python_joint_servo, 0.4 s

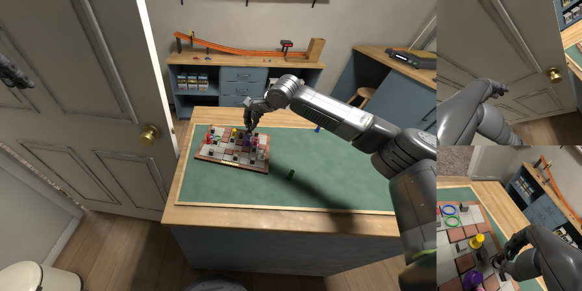R joints 87 44 -76 86 65 -65 31, 622 -216 927, 0 -1 -100, 97 23 0, 5, tips 14 36 124, 23 57 125, 6 55 125, -10 43 56, -22 41 51. L joints 119 65 -65 107 -92 104 -140, 427 324 1190, 0 0 -100, -100 0 0, 96, tips 15 12 123, 21 -106 124, 4 -106 125, -13 -107 122, -28 -104 102. Torso joints 239. Base. Camera 122 -11 1330, 70 -10 -70, -13 -99 1
right.servo_j([1.515, 0.769, -1.327, 1.509, 1.134, -1.137, 0.537])
right.gripper.move(0.005)
right.move_thumb(0.014, 0.036, 0.124)
right.move_index(0.023, 0.057, 0.125)
right.move_middle(0.006, 0.055, 0.125)
right.move_ring(-0.010, 0.043, 0.056)
right.move_little(-0.022, 0.041, 0.051)
left.servo_j([2.077, 1.136, -1.140, 1.862, -1.602, 1.808, -2.439])
left.gripper.move(0.096)
left.move_thumb(0.015, 0.012, 0.123)
left.move_index(0.021, -0.106, 0.124)
left.move_middle(0.004, -0.106, 0.125)
left.move_ring(-0.013, -0.107, 0.122)
left.move_little(-0.028, -0.104, 0.102)
torso.move(0.239)
base.move(0.000, 0.000, 0.000)

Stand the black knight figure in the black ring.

right.servo_j([1.515, 0.776, -1.326, 1.517, 1.136, -1.139, 0.537])
right.gripper.move(0.000)
right.move_thumb(0.015, 0.047, 0.121)
right.move_index(0.022, 0.050, 0.122)
right.move_middle(0.006, 0.050, 0.123)
